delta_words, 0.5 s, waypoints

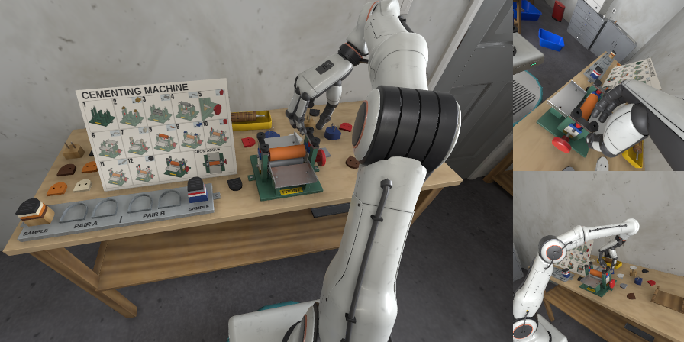R 162 420 599, -1 100 2, -96 -1 -27, 36, tips 22 38 177, 33 95 178, 9 95 178, -14 57 94, -30 55 85. Base. Head -10 46. Camera 588, 0 72 70, 100 0 0

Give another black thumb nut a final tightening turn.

R down 7 near 1 tipnear 1 close 7t499506500i500496500m500495500r500500500l500500500 B500500500 E501500
